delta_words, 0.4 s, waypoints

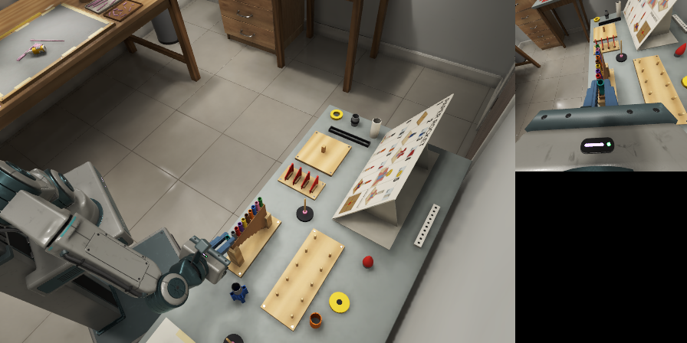R -168 817 368, 42 53 73, 81 14 -57, 11. Base. Camera 1785, -9 81 57, 99 11 0

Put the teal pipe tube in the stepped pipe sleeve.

R left 3 down 6 away 5 tipaway 0 close 4 B500500500
